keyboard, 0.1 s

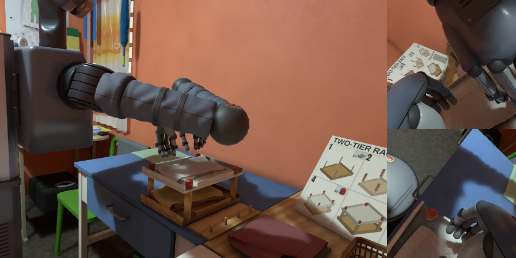R -66 254 919, 23 95 -23, -67 32 67, 35, tips 15 22 124, 21 72 125, 4 72 125, -12 72 121, -27 74 109. L 12 251 1013, 23 95 -22, -67 32 67, 34, tips 15 -22 124, 21 -72 125, 4 -71 125, -13 -72 121, -28 -74 109. Base. Camera 432, 1 18 98, 100 -7 0

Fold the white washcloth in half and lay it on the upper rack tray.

R> a1 r11 w2 i2 j2 z2 L> a5 r9 w6 i1 j1 z2
